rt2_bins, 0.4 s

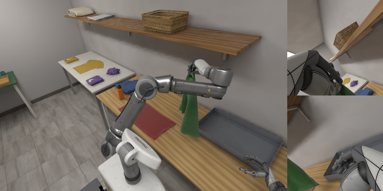R 580 -282 281, -10 95 -29, 100 10 0, 63, tips 12 11 134, 25 90 135, 7 91 135, -11 91 131. L 648 126 677, 22 63 -74, -24 -70 -67, 0, tips 19 -50 132, 27 -61 136, 6 -61 135, -11 -54 132. Base. Camera -92 -326 1131, 50 64 -58, 74 -66 -9

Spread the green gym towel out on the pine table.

0 128 128 128 128 128 128 99 128 128 128 128 128 128 128 128 128 128 128 128 128 128 128 128 128 128 255 128 128 128 128 128 128 128 128 128 128 128 128 128 128 128
